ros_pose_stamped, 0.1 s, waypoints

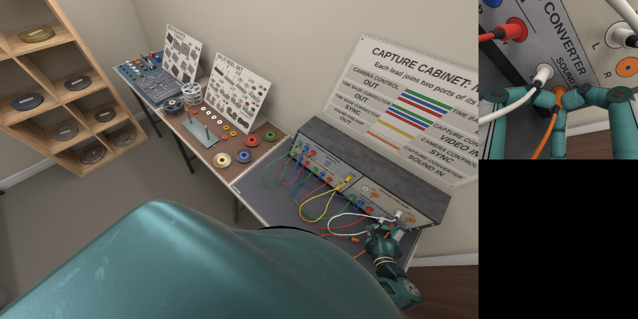R 586 -285 917, 98 -7 -17, 2 -87 49, 8, tips 0 -12 134, 11 6 133, -10 6 134. Base. Camera 74 48 1614, 40 37 -84, 68 -73 0
pose: {position: {x: 0.5855, y: -0.2848, z: 0.9166}, orientation: {x: 0.746, y: 0.171, z: 0.616, w: 0.187}}
gripper: {position: 0.0080}
thumb: {thumb_x: 0.0000, thumb_y: -0.0124, thumb_z: 0.1340}
index: {index_x: 0.0111, index_y: 0.0064, index_z: 0.1326}
middle: {middle_x: -0.0101, middle_y: 0.0058, middle_z: 0.1337}
base: {forward: 0.0000, left: 0.0000, turn_left: 0.000}

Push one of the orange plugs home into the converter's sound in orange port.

pose: {position: {x: 0.5864, y: -0.2838, z: 0.9154}, orientation: {x: 0.748, y: 0.172, z: 0.614, w: 0.187}}
gripper: {position: 0.0000}
thumb: {thumb_x: 0.0000, thumb_y: -0.0123, thumb_z: 0.1322}
index: {index_x: 0.0081, index_y: 0.0044, index_z: 0.1308}
middle: {middle_x: -0.0071, middle_y: 0.0038, middle_z: 0.1309}
base: {forward: 0.0005, left: 0.0000, turn_left: 0.000}
